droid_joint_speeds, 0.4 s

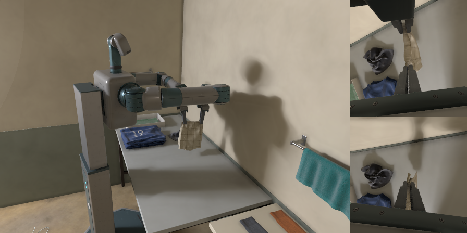R joints 94 26 -102 95 -87 67 -86, 642 -49 272, 6 20 -98, -43 -88 -21, 10. L joints 85 14 -92 113 72 -98 75, 534 5 272, 23 13 -96, -39 -90 -21, 4. Torso joints 835. Base. Camera -331 -1260 900, 49 79 -36, 85 -52 2

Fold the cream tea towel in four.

[0.08, 0.01, 0.03, 0.07, -0.17, -0.08, 0.70, 0.96, 0.16, 0.19, -0.03, 0.04, -0.07, 0.09, -0.69, 0.96, -0.001, 0.000, 0.000, 0.000]
